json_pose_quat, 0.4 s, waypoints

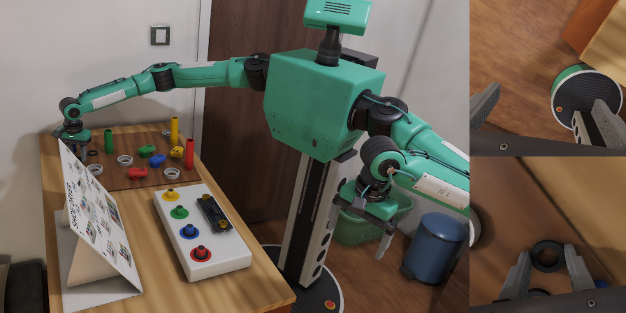R 601 -675 22, -2 1 -100, 61 -79 -2, 39. L 453 397 281, 0 0 -100, 0 -100 0, 110. Base. Camera 1152 627 833, -65 -58 -49, -70 70 11
{"right": {"position": [0.601, -0.675, 0.022], "rotation": [0.006, -0.947, -0.322, 0.009], "gripper": 0.039}, "left": {"position": [0.453, 0.397, 0.281], "rotation": [0.002, -1.000, 0.000, 0.002], "gripper": 0.110}, "base": [0.000, 0.000, 0.000]}

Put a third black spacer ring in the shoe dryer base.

{"right": {"position": [0.595, -0.639, 0.052], "rotation": [0.004, -0.947, -0.321, 0.007], "gripper": 0.034}, "left": {"position": [0.454, 0.397, 0.281], "rotation": [-0.001, -1.000, 0.000, 0.001]}, "base": [0.000, 0.000, 0.001]}
